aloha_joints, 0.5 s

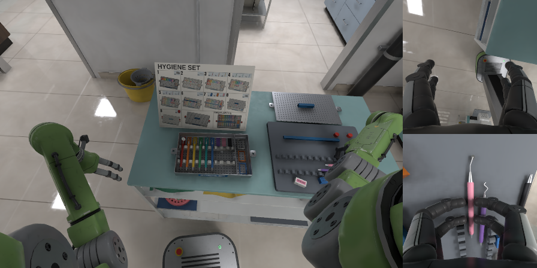R joints 54 36 15 36 135 115 -82, 367 -638 879, -17 3 -98, -97 17 18, 12, tips 18 -14 131, 18 14 131, -18 14 131, -18 -14 131. L joints 25 -35 73 76 63 -151 128, 381 334 988, 0 0 -100, 0 -100 0, 126, tips 18 74 147, 18 -74 147, -18 -74 147, -18 74 147. Torso joints 810. Base. Head -6 57. Camera 102 -9 1643, 54 -5 -84, -10 -100 0
[0.429, -0.609, 1.276, 1.322, 1.093, -2.635, 2.233, 1.00, 0.018, 0.074, 0.147, 0.018, -0.074, 0.147, -0.018, -0.074, 0.147, -0.018, 0.074, 0.147, 0.936, 0.634, 0.255, 0.620, 2.356, 2.005, -1.428, 0.10, 0.018, -0.014, 0.131, 0.018, 0.014, 0.131, -0.018, 0.014, 0.131, -0.018, -0.014, 0.131, 0.810, 0.000, 0.000, 0.000, -0.099, 1.000]

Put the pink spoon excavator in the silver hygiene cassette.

[0.428, -0.607, 1.269, 1.325, 1.088, -2.629, 2.230, 1.00, 0.018, 0.074, 0.147, 0.018, -0.074, 0.147, -0.018, -0.074, 0.147, -0.018, 0.074, 0.147, 0.936, 0.631, 0.275, 0.589, 2.367, 1.986, -1.416, 0.00, 0.018, -0.011, 0.130, 0.018, 0.009, 0.129, -0.018, 0.010, 0.130, -0.018, -0.009, 0.130, 0.812, 0.000, 0.000, 0.000, -0.098, 1.000]
